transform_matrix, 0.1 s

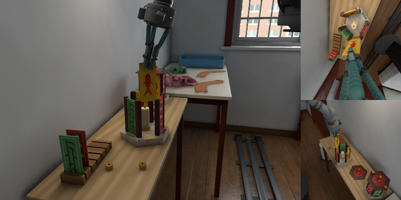R 629 -180 1074, 23 11 -97, -51 -83 -22, 10. Base. Camera 397 611 1214, 26 -91 -31, -96 -27 -1
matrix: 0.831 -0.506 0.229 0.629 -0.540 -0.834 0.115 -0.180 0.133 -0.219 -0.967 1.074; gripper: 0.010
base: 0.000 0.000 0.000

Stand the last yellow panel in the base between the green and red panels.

matrix: 0.831 -0.507 0.228 0.629 -0.540 -0.834 0.115 -0.180 0.132 -0.219 -0.967 1.055; gripper: 0.008
